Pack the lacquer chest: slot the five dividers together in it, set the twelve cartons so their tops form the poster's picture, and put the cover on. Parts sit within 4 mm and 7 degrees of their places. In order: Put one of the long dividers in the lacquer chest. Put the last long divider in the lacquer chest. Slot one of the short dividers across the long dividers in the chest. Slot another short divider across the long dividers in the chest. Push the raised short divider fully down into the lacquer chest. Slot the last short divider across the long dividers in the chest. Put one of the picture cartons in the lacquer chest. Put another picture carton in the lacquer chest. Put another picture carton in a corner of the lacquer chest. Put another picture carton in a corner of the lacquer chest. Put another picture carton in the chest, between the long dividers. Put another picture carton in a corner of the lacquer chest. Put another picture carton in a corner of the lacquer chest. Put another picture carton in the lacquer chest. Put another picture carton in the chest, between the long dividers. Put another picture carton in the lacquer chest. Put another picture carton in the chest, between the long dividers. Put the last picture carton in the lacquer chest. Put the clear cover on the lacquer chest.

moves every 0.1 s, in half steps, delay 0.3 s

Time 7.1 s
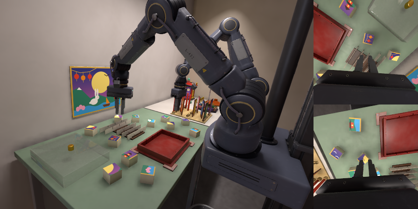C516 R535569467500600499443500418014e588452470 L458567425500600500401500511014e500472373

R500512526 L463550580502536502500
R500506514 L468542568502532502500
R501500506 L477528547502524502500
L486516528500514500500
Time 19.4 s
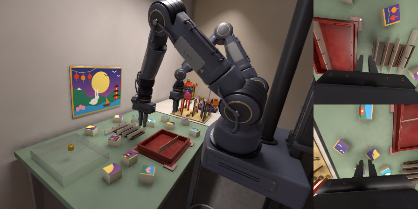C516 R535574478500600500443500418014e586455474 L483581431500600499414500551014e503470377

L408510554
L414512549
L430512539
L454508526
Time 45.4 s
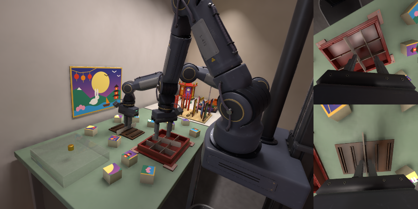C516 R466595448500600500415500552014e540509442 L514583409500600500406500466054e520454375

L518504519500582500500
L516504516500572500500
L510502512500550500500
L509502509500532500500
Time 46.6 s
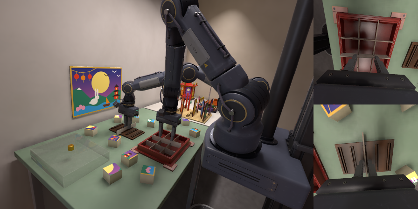C516 R466595448500600500415500552014e540509442 L519589414500600500415500552054e513460380

L502512500
L502512500
L502510500
L502508500
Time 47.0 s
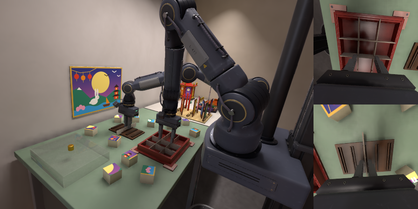C516 R466595448500600500415500552014e540509442 L519592414500600500415500552054e513462383

L502510500500500500500
hold
hold
R502498502500500500486
hold
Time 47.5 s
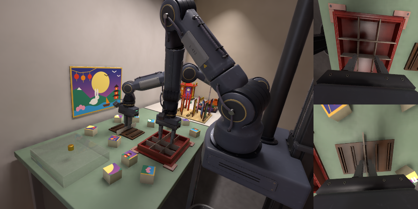C516 R466595448500600500415500552014e540509442 L519592414500600500415500552053e513462384

R502498500
hold
hold
hold
L502508500
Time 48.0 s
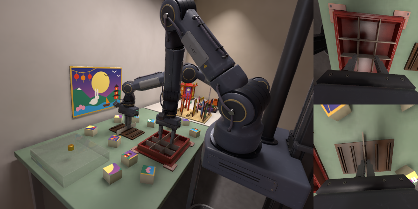C516 R466595448500600500415500552002e540510442 L519592414500600500415500552053e513462384

R502492500 L502500500
R504484501 L500486498
R504470501 L494462497500496500500
R508458501500496500500 L485444492500490500500
R520448505500490500500 L460446484502476500500
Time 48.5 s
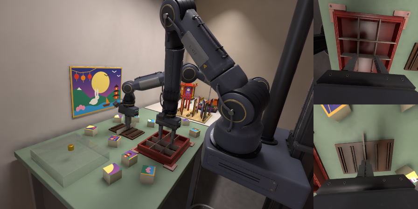C516 R466594448500600500415500552001e540508442 L518591414500600500415500552054e513462382

R535444513500482500500 L433458476502462500500
R552452519500470500500 L411478473500452500500
R568464522500462500500 L401492474500446500500
R578478519500454500500 L394498479502442500500
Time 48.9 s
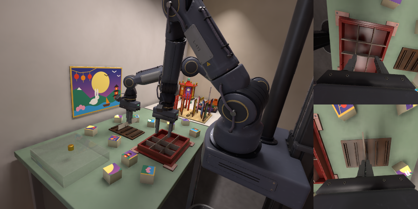C516 R470584450500600500411500546001e543497443 L510581411500600501407499538054e514456369

R585486512500448500500 L391498483502438500500
R584496506500446498500 L396500492502440500500
R583498499500446498500 L395500499502440502500
R578500491500448498500 L398500508502440502500
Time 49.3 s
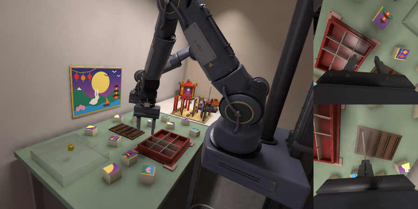C516 R485579453499600500401499516001e551479447 L488580407500600501400500497054e509459363

R575498482500448500500 L397498514502440502500
R570498474500448500500 L400498520502440502500
R569500465500446500500 L401498527502440502500
R567502457500446498500 L400500534500440502500
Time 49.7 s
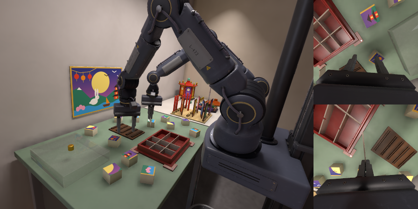C516 R501579451500600500403500477001e559468450 L466580408499600502411500455054e503466366

R562504448500448498500 L401500541500442502500
R559508440500448500500 L402504551502440502500
R553510437500448500500 L405506555502442502500
R547510440500456500500 L411510556501446504500
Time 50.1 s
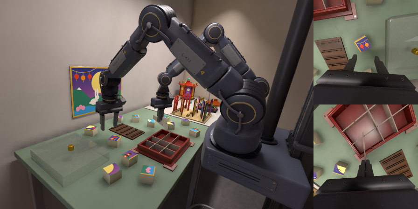C516 R514580442500600500419500442001e565462449 L445581415497600502438500421054e497476375

R533508450498466500500 L426512552501454504500
R526506459498476500500 L444510543499464504500
R516504474500484500500 L464506529500476502500
R510502485500492500500 L482500516502486502500
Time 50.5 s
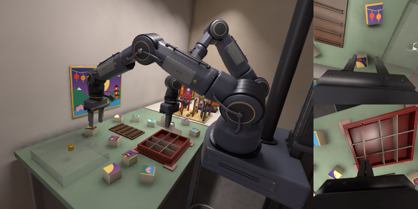C516 R523582430500600500441500419001e567460445 L426583426496600501473500404054e491496387

L495498505
hold
R502498500500500500500 L502498500
L502498500
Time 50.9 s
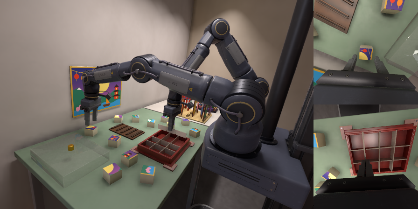C516 R525583426500600500448500415001e566460444 L421584430495600501485500401054e490506391

hold
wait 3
R504500503 L506496499
hold
L504496501
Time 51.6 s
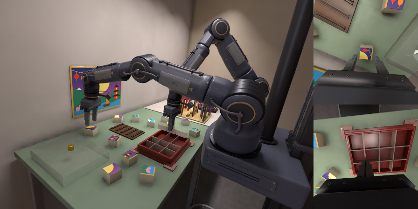C516 R525583426500600500448500415001e566460444 L421584431495600501484500401054e490506391

R502498500
hold
R502502500502500502504 L504500499
R500514498503500505500 L502504498
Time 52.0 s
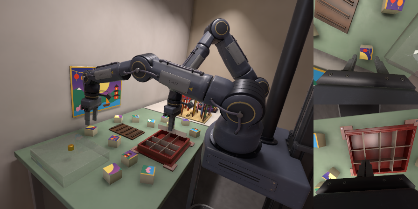C516 R525583426500600500448500415001e566460444 L421584431495600501484500401054e490506391

R500524498503500505500 L502508498
R500524500 L502510498
R502516500 L502510500498502500500
R502512500500500502500 L502512500
